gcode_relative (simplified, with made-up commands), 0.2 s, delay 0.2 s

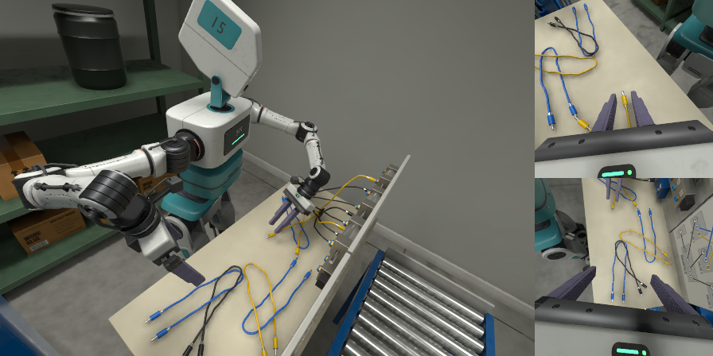R 260 -478 251, 22 35 -91, 85 -53 0, 128. L 382 -103 56, -38 -46 -80, -77 63 0, 34. Base. Camera 502 -760 764, -22 78 -59, 92 36 14

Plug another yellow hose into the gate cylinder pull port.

T2 G91 G1 X0.1 Y0.2 Z-12.5
